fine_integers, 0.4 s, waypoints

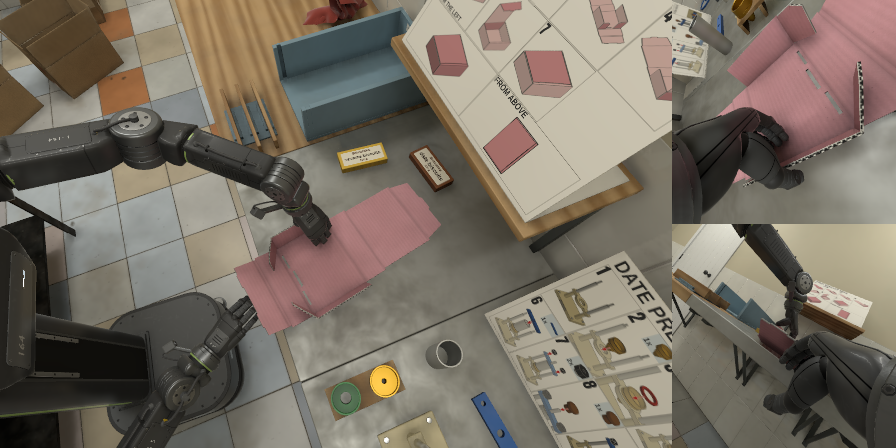R 432 -60 811, 52 47 -71, 65 33 69, 45, tips 12 10 104, 18 68 105, 4 67 105, -10 69 102, -23 71 91. L 622 68 843, -6 32 -95, -44 84 31, 43, tips 12 -11 105, 17 -66 105, 3 -67 106, -11 -67 102, -23 -69 92. Base. Camera 601 -276 1641, 11 39 -92, 95 -31 -2
43172,-6040,81101,13281,23526,10471,4510,1243,1008,10429,1769,6820,10531,352,6737,10541,-1022,6888,10231,-2345,7050,9150,62161,6770,84275,-7103,30053,5098,4279,1216,-1115,10459,1730,-6608,10451,332,-6700,10561,-1085,-6701,10183,-2294,-6916,9183,0,0,0

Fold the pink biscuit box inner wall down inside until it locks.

46535,-3954,87420,13314,23634,10952,4592,1248,1032,10428,1766,6788,10527,349,6913,10539,-1026,6834,10195,-2334,7018,9132,62136,6780,83164,-7081,30076,5383,5764,1237,-1139,10463,2045,-9512,10053,331,-6727,10636,-1021,-6685,10177,-2359,-6880,9153,1,0,2
